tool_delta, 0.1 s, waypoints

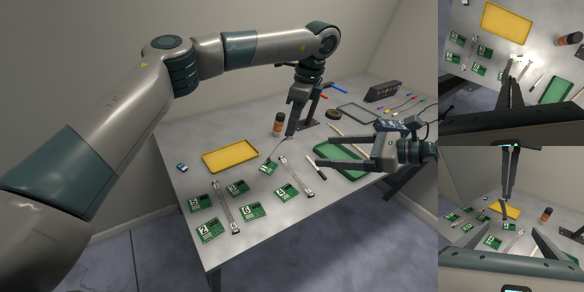R 336 414 442, -68 50 55, 63 0 78, 120. L 228 374 494, 0 100 -1, 54 1 84, 5. Camera 1461, 0 66 75, 100 0 0

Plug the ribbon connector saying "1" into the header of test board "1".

R500500500501500499500 L468524501499499408496
